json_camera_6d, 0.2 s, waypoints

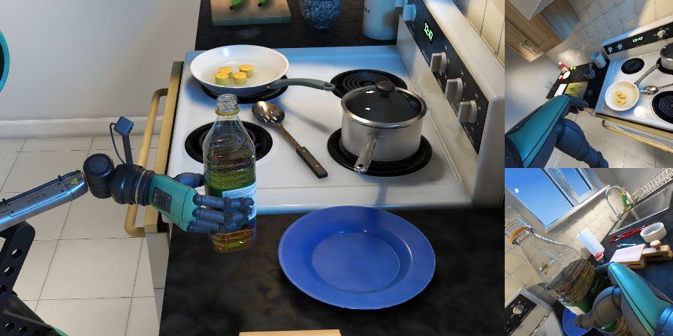R -29 38 1102, 90 -7 42, 40 50 -77, 66, tips 13 6 126, 20 88 126, 3 88 125, -13 87 122, -28 87 109. L -323 -531 1379, 2 83 56, -69 41 -59, 96, tips 15 12 123, 21 -106 124, 4 -106 125, -13 -107 122, -28 -104 102. Camera 1712, -2 -83 -56
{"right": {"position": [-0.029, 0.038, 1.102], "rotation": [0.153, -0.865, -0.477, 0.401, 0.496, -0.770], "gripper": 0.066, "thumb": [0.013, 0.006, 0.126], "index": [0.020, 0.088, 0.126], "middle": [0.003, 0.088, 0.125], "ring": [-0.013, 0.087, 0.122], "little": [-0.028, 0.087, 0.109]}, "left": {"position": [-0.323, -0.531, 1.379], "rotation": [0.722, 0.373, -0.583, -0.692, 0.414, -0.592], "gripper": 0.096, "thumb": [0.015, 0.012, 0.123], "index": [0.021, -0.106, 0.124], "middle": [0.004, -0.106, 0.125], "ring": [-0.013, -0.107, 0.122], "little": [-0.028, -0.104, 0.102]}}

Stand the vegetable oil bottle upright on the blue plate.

{"right": {"position": [-0.029, 0.032, 1.099], "rotation": [0.153, -0.865, -0.477, 0.387, 0.497, -0.777], "gripper": 0.052, "thumb": [0.016, 0.032, 0.125], "index": [0.020, 0.069, 0.124], "middle": [0.004, 0.078, 0.124], "ring": [-0.012, 0.081, 0.122], "little": [-0.027, 0.085, 0.110]}, "left": {"position": [-0.323, -0.531, 1.379], "rotation": [0.722, 0.373, -0.583, -0.692, 0.414, -0.591], "gripper": 0.096, "thumb": [0.015, 0.012, 0.123], "index": [0.021, -0.106, 0.124], "middle": [0.004, -0.106, 0.125], "ring": [-0.013, -0.107, 0.122], "little": [-0.028, -0.104, 0.102]}}
